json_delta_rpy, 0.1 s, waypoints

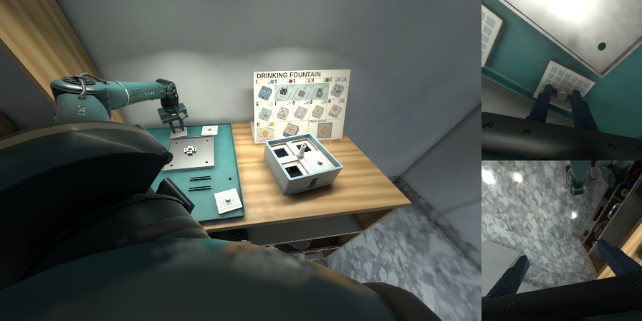R 295 -294 320, 0 0 -100, 0 100 0, 110. L 354 724 33, 5 17 -98, -96 28 0, 32. Base. Head 43 46. Camera 88 56 483, 51 48 -71, 69 -73 0

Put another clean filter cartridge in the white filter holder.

{"left": {"rotation": {"roll": 0.4, "pitch": 0.3, "yaw": 0.5}, "grip": 0.00}, "base": {"forward": 0.3, "left": 0.1, "turn_left": 0.0}, "head": {"pan": -0.3, "tilt": -0.1}}
